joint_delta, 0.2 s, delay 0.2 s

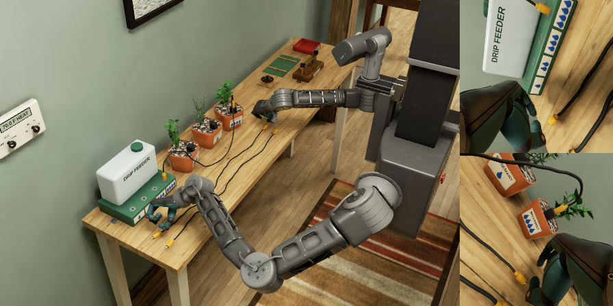R joints 58 47 -62 92 26 -77 34, 653 -337 47, 4 -43 -90, 100 0 4, 12, tips 18 28 106, 18 66 108, 7 43 74, -10 40 66. L joints 45 42 -44 89 10 -77 16, 666 393 46, 7 61 -79, -100 7 -4, 3, tips 18 -33 104, 19 -58 104, 6 -43 72, -10 -40 64. Torso joints 304. Base. Camera -135 1182 1239, 42 -66 -63, -85 -53 -2

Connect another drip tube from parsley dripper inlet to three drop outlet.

R495499477484492527517500t500499500i500500500m500500499r500500500 L475528500512528574464509t500505503i499492503m500500502r500500502 T499 B500500500
